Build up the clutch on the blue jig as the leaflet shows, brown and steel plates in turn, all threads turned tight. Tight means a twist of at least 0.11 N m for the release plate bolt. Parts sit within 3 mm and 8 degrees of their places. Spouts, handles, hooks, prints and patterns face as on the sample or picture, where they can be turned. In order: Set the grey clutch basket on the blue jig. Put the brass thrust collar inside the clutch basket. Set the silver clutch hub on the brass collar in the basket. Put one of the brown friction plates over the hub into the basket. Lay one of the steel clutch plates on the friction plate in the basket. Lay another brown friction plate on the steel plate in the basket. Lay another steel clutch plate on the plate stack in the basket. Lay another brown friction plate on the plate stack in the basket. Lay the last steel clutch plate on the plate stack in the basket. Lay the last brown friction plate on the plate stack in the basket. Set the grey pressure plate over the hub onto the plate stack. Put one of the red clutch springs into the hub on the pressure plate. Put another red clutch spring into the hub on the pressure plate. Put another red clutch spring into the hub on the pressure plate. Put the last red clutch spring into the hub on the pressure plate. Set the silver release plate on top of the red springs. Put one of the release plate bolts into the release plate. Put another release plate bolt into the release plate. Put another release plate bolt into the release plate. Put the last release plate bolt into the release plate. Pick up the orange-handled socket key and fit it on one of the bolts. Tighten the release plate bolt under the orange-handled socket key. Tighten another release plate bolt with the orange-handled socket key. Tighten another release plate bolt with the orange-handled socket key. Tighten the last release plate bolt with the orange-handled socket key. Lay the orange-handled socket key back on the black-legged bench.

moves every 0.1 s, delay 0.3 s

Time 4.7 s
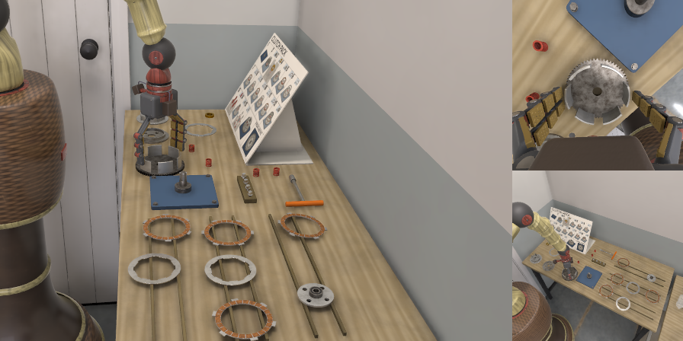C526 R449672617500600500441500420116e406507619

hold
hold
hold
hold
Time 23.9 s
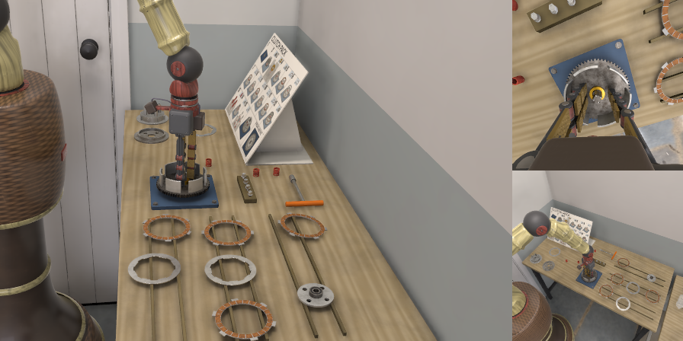C526 R468668581500600500486500401040e411512600

R499493501
R499487501
R499476501
R498469502
R497465508500499500500
R494468518500497500535
R489477533500494500500
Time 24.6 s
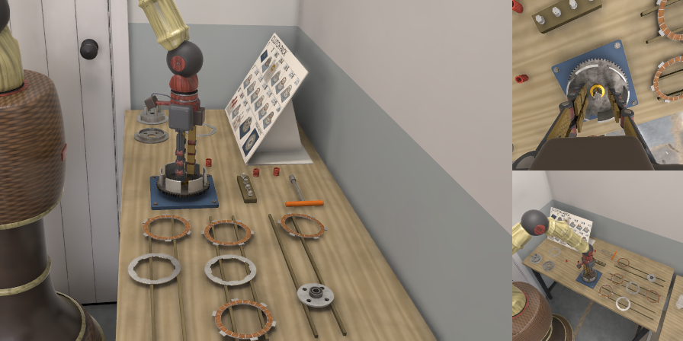C526 R468661582500600499486499401040e407507601

R484487545500492500500
R480496555500491501500
R479500560500490500500
R478503563501489500500
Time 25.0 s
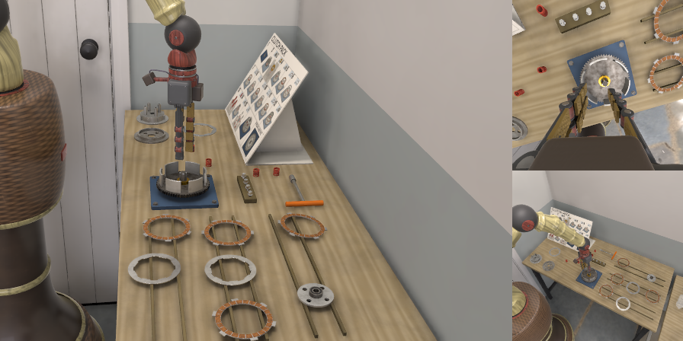C526 R465651591500600499492499400040e399500609

R478504564501489500500
R477504563501490501500
R478503563501490500500
R478503563502489500500
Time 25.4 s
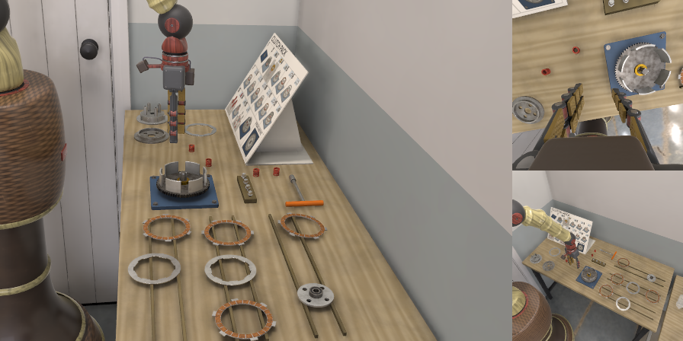C526 R458651616500600499506499400064e395497622

R478503563502489501500
R478503562502489501500
R479503562501489500500
R479503562501489500500
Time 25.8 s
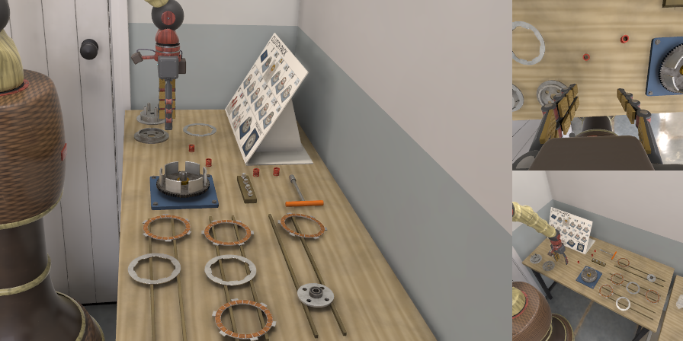C526 R450653643500600499521498402075e392497634

R478503563502489500500
R478503563502489501500
R479503562502490501500
R482503556502491501500
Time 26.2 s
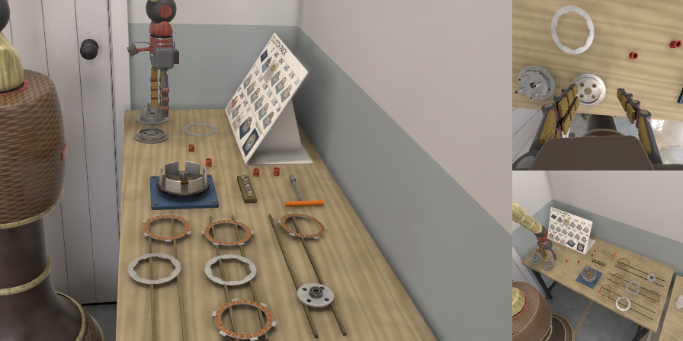C526 R442655670500600498536498407075e390498648

R484503548502492500500
R488501534501494500500
R492500521501496500500
R496499509
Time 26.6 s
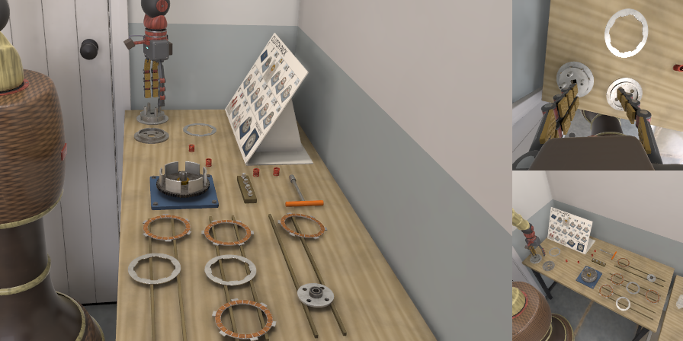C526 R435657695500600499549499413075e387501660

hold
hold
hold
hold
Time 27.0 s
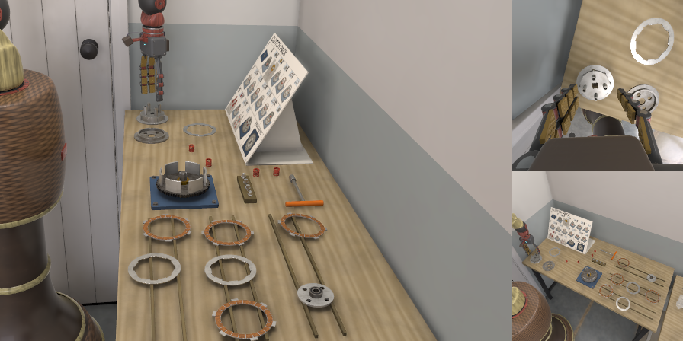C526 R433657703500600499553499415075e387502663

hold
hold
R499498498
hold
hold
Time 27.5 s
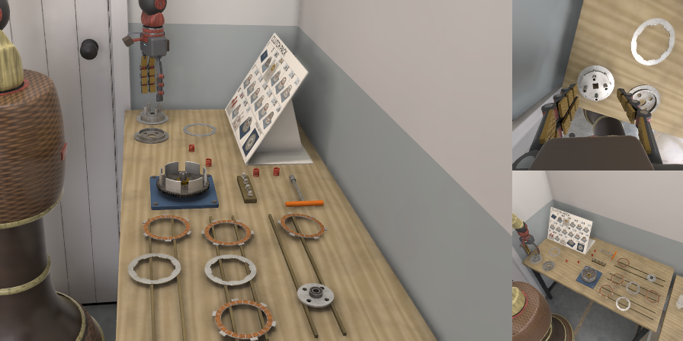C526 R433657703500600500553500415075e387502663

hold
R500501500
R500504501
R499508502500499500500
R498511503
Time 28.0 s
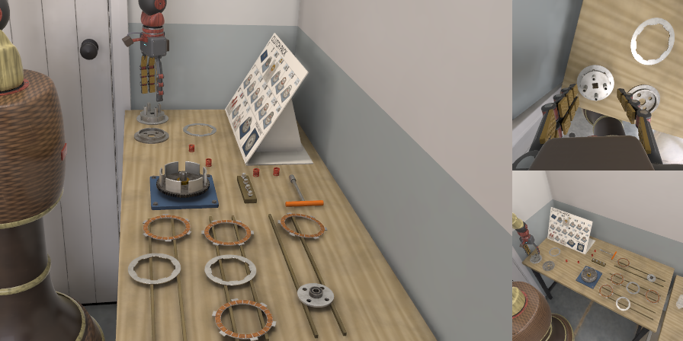C526 R433657703500600500553500415075e387502663

R498513502
R499514501
R499513499
R499511499
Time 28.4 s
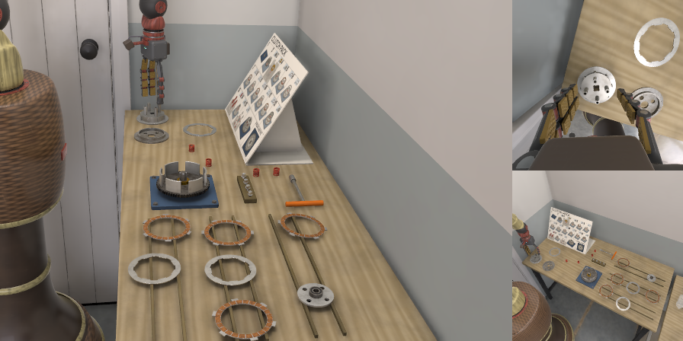C526 R433662704500600499554500416075e389505666

R499508499
R499505499
hold
hold
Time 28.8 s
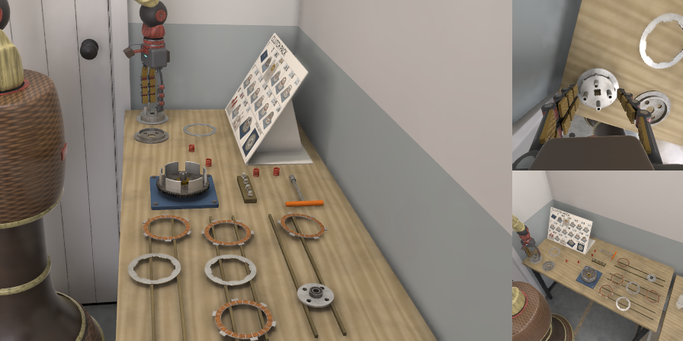C526 R433667705500600500554500416075e391509668

R499498499501500500478
hold
R499499499500500500500
hold
